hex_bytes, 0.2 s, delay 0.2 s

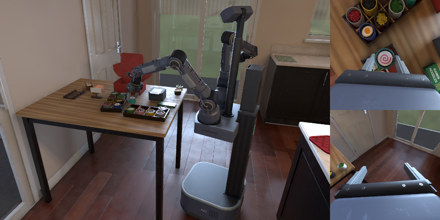R 593 481 2036, -43 50 75, 87 0 50, 110. L -222 647 1571, -25 93 27, 74 0 67, 57. Base. Camera 758, 1 43 90, 100 -2 0

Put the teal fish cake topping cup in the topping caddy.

8008008008008008000007F58128277DF80283787D800800800
